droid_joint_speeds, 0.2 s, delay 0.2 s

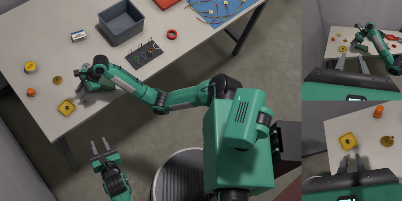R joints 33 8 12 94 27 -101 143, 702 -317 62, 48 33 -81, 57 -82 0, 25. L joints 40 23 -36 118 -121 59 -7, 575 -28 225, 40 -86 -32, -91 -42 -2, 36. Torso joints 633. Camera 450 396 1596, -5 -42 -91, -100 -4 8

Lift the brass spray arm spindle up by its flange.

[0.36, 0.17, 0.11, -0.76, 0.09, 0.35, -0.32, 0.38, 0.18, -0.39, -0.32, -0.60, -0.15, -0.01, -0.12, 0.67, 0.000]
